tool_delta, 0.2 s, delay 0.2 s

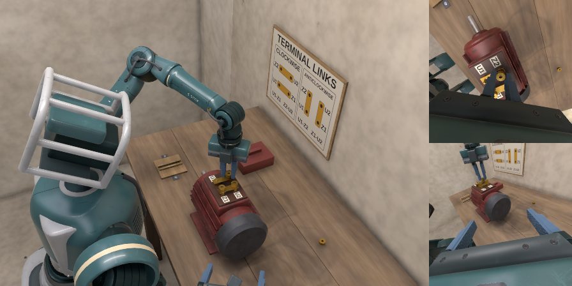R 50 845 532, 22 34 92, 98 -7 -20, 110. L 44 857 874, 1 100 0, 96 -1 -29, 19. Base. Camera 1074, 0 65 76, 100 0 0

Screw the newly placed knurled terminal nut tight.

R500500500 L501500501500499612490
